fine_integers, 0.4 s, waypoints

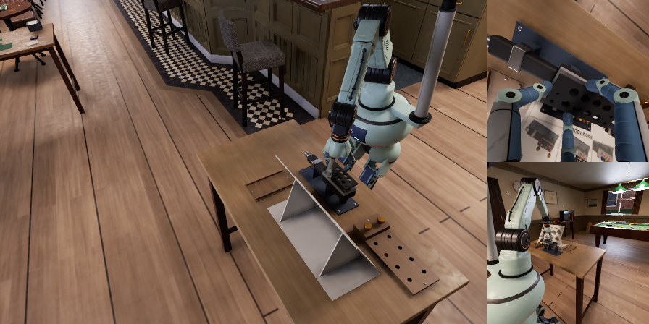R 424 263 133, 1 0 -100, 4 100 0, 61, tips 0 -36 146, 35 20 147, -34 20 147. Base. Camera 1092 913 1003, -30 -68 -67, -88 47 -8
42406,26293,13286,621,31346,12,6108,0,-3577,14581,3456,2031,14672,-3439,1995,14678,0,0,0

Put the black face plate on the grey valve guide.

42405,26109,12959,758,31303,195,4581,0,-3265,14500,2175,1694,14374,-2158,1623,14379,1,-4,1
